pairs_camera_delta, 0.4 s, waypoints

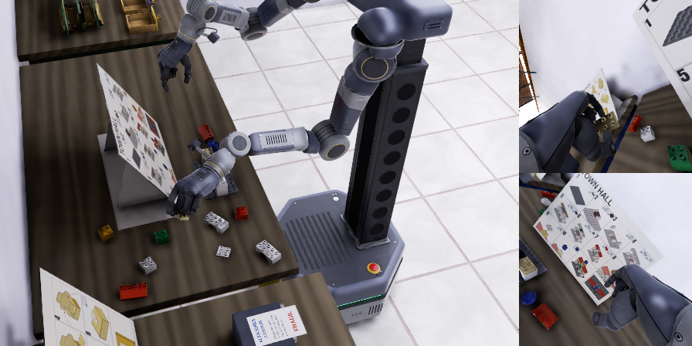R -250 -269 1817, -1 73 69, -80 41 -44, 35, tips 15 12 124, 15 81 126, 6 44 75, -9 40 66, -21 39 59. L -203 110 1484, -36 92 13, 46 5 89, 16, tips 16 -25 107, 17 -67 108, 6 -45 63, -11 -43 56, -22 -42 51. Base. Camera 1243, 1 -72 -69

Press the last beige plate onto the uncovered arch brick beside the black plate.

R: position x=+0 y=+0 z=+0 rotation rx=+0.0 ry=+0.0 rz=+0.0 grip=+1 thumb thumb_x=+0 thumb_y=-1 thumb_z=+0 index index_x=+0 index_y=+0 index_z=+0 middle middle_x=-1 middle_y=+0 middle_z=+0 ring ring_x=+0 ring_y=+0 ring_z=+0 little little_x=-1 little_y=+0 little_z=-1 | L: position x=+11 y=-46 z=-6 rotation rx=-12.6 ry=+2.7 rz=+24.2 grip=-15 thumb thumb_x=-1 thumb_y=-3 thumb_z=-2 index index_x=+1 index_y=+6 index_z=-2 middle middle_x=+0 middle_y=+0 middle_z=+0 ring ring_x=+0 ring_y=+0 ring_z=+0 little little_x=+0 little_y=+0 little_z=+0 | base forward=+0 left=+0 turn_left=+0.0
